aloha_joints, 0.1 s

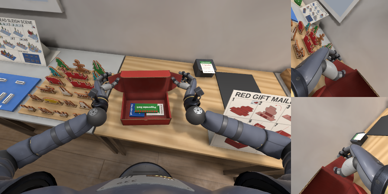R joints 28 49 -65 120 140 63 -4, 553 -158 1001, 79 60 -14, 61 -79 0, 35, tips 15 21 124, 21 72 126, 4 72 125, -13 72 122, -27 76 109. L joints 19 45 -55 121 139 62 -10, 547 159 1001, 81 -57 -14, -58 -82 0, 36, tips 15 -21 124, 21 -73 125, 4 -72 125, -12 -73 121, -28 -73 109. Torso joints 750. Base. Head 0 56. Camera 122 0 1449, 57 0 -82, 0 -100 0
[0.326, 0.788, -0.965, 2.110, 2.418, 1.080, -0.178, 0.38, 0.015, -0.021, 0.124, 0.021, -0.073, 0.125, 0.004, -0.072, 0.125, -0.012, -0.073, 0.121, -0.028, -0.073, 0.109, 0.483, 0.857, -1.140, 2.091, 2.440, 1.100, -0.061, 0.37, 0.015, 0.021, 0.124, 0.021, 0.072, 0.126, 0.004, 0.072, 0.125, -0.013, 0.072, 0.122, -0.027, 0.076, 0.109, 0.750, 0.000, 0.000, 0.000, 0.000, 0.969]

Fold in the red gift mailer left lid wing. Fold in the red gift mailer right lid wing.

[0.320, 0.748, -0.965, 2.108, 2.401, 1.146, -0.199, 0.31, 0.015, -0.024, 0.124, 0.021, -0.069, 0.125, 0.004, -0.067, 0.125, -0.013, -0.069, 0.121, -0.028, -0.068, 0.109, 0.471, 0.816, -1.136, 2.093, 2.431, 1.183, -0.088, 0.28, 0.015, 0.025, 0.124, 0.021, 0.066, 0.126, 0.004, 0.067, 0.125, -0.013, 0.067, 0.122, -0.028, 0.073, 0.109, 0.750, 0.000, 0.000, 0.000, 0.001, 0.969]
